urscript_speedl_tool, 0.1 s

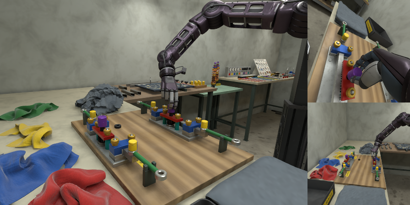R 77 200 732, 1 100 -1, 10 -1 -100, 18, tips 13 22 104, 21 52 105, 4 53 104, -9 36 47, -18 35 43. Base. Camera 319, 1 25 97, 100 -3 0

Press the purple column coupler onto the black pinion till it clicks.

speedl(in_tool([-0.002, -0.001, -0.021, 0.00, 0.00, 0.00]), a=5)
rq_move(244)
set_thumb([-0.013, -0.070, 0.050])
set_index([0.002, 0.033, 0.021])
set_middle([0.000, 0.040, 0.021])
set_ring([0.000, 0.000, 0.000])
set_little([0.000, 0.000, 0.000])
set_base([0.000, 0.000, 0.00])
